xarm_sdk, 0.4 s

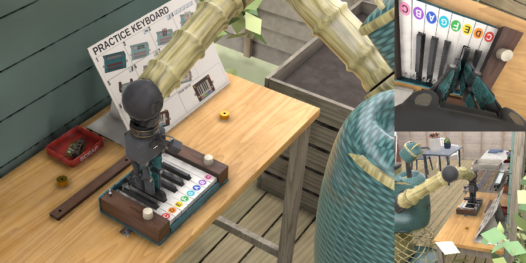R 549 211 69, 0 0 -100, 1 100 0, 10. Camera -189 1018 1049, 47 -64 -61, -80 -60 0
arm.set_servo_cartesian([548.9, 210.7, 69.0, -179.8, 0.1, 179.7])
arm.set_gripper_position(77)

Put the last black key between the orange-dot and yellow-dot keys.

arm.set_servo_cartesian([548.7, 210.8, 53.5, -179.8, 0.2, 179.7])
arm.set_gripper_position(2)
